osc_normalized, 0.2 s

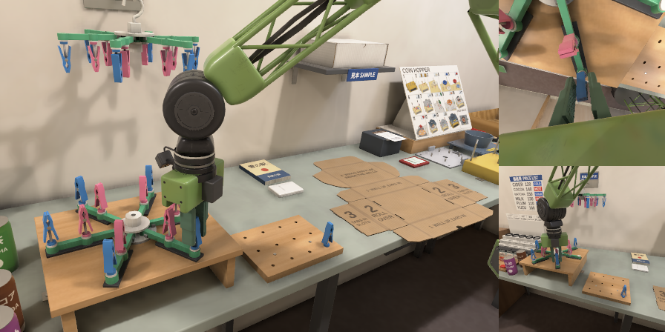R 881 195 123, 0 0 -100, -35 -94 0, 22. Base. Camera 751 712 497, 8 -92 -40, -99 -11 7

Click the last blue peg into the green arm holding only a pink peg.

[0.002, 0.001, 0.147, 0.000, 0.000, 0.000, 0.58, 0.000, 0.000, 0.000]
